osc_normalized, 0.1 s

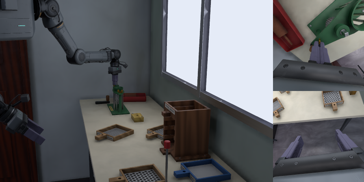R 503 -148 990, 39 63 -67, 85 -52 0, 94. L 11 805 969, 0 0 -100, 7 -100 0, 4. Base. Camera 1436 -737 1408, -61 76 -23, 78 62 0

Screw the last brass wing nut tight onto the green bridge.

[0.000, 0.000, 0.000, 0.000, 0.000, 0.000, -1.00, 0.000, 0.002, 0.000, 0.000, 0.000, -0.011, 1.00, 0.000, 0.000, 0.000]
